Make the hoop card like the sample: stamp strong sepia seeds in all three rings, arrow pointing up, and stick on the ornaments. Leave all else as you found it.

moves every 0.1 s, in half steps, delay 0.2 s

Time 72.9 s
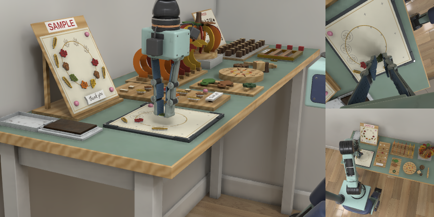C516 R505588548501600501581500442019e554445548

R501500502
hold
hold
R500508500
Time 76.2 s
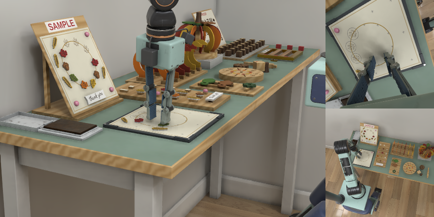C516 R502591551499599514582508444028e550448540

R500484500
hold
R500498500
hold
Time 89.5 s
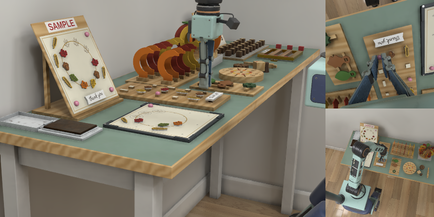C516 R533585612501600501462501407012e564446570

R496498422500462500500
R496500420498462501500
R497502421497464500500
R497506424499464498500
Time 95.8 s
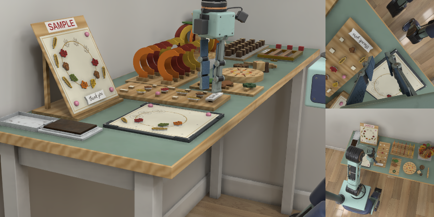C516 R535581585501600500564499423033e575436561

R511504544502464499500
R513510543502466499500
R512514541501468502500e500510526
R509518531500476500500
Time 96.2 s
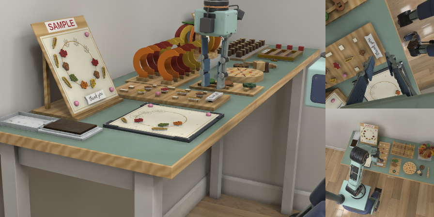C516 R537581595501600500583499444033e577438567

R505518519500484500500
R502512509
hold
hold
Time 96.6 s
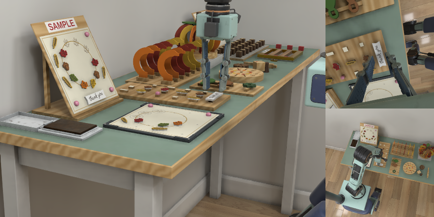C516 R539585601501600499590499457033e576440573

hold
R500510500500498500500
R500520500
R500522500
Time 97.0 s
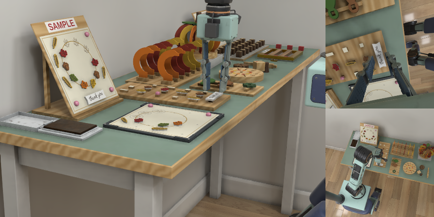C516 R539585601501600500591499458033e576440573

R500516500
hold
hold
R500500500
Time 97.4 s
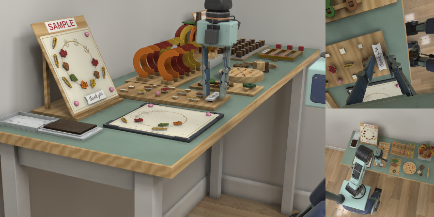C516 R539589601501600499591499458033e574442575

hold
R500502500502500499485
hold
R500500500500500500500
hold
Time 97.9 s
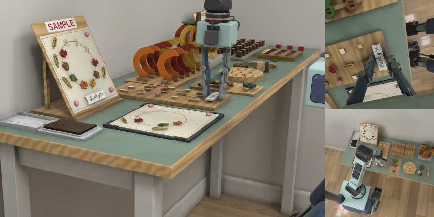C516 R539589601501600500591499458027e573443575

R501500502500500500494
R500500500
R500496497
R496482485
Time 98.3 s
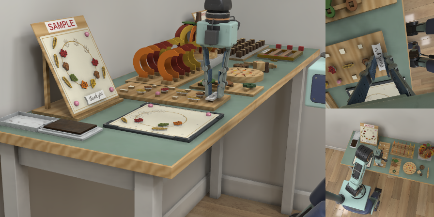C516 R539589601501600500591499458021e573443575

R490468467
R479472438
R473484410500502500500
R469496398
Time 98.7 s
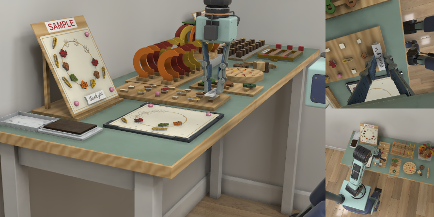C516 R537585596501600500591499458021e575440572

R468500396
R468504396
R469506398
R470510399498502501500
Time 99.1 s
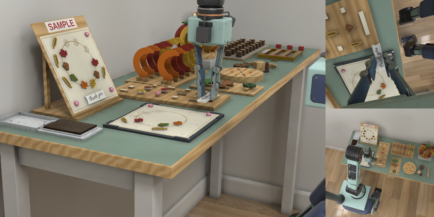C516 R531584575501600501590499457021e572437560

R473514410
R481518436
R487518460497500500500
R494512482
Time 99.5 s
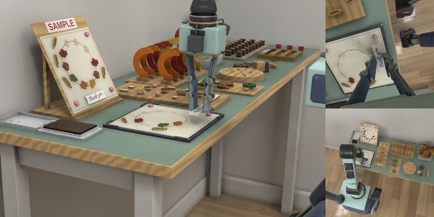C516 R526586554501600501590500457021e566438550

hold
hold
hold
R500510500
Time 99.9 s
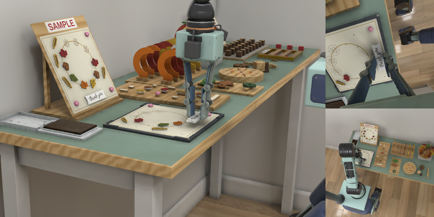C516 R525589551501600500590499457021e563439549

R500518500
R500518500
R500512500
R500508500
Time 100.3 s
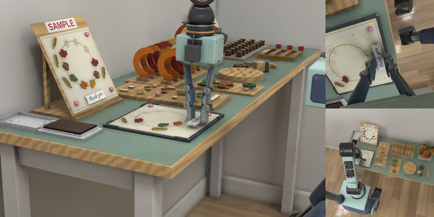C516 R525591551501600500590499457021e561440549

R501506502
hold
R500502500
hold
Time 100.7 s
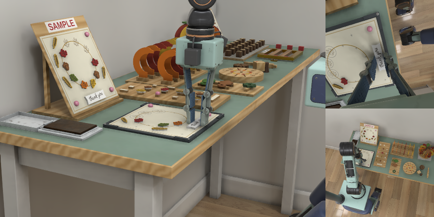C516 R525593551501600500590499457021e559442549

hold
R500500500498500501510
R500500500498500501509
hold
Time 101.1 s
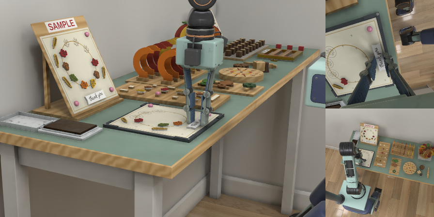C516 R525593551501600500590499457021e559442549

hold
R500496500
R500488500
R493486508508500501500
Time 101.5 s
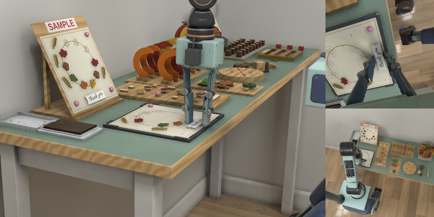C516 R525593551501600500590499457030e560442550

R479490522522500506500
R474496522523498507500
R484500512514498505500
R496504505
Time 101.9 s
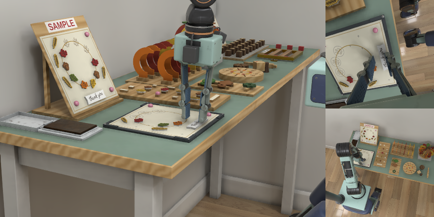C516 R522590553498600509590506457030e560440544

R500504500
R500504500
R500506500
R500504500
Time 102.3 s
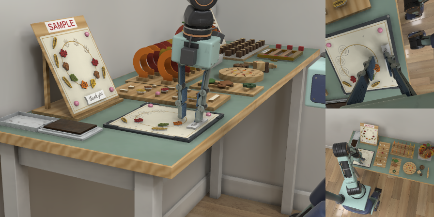C516 R521591554497599513590508458030e559441540

R500500500
hold
hold
R501502502
R501504502
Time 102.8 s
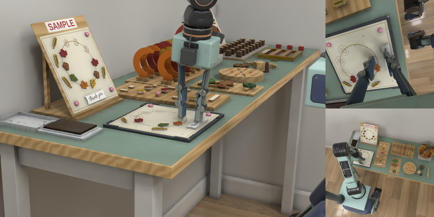C516 R521591554497599513590508458030e559441540

R501500502
R500490500
R500484500
hold
hold
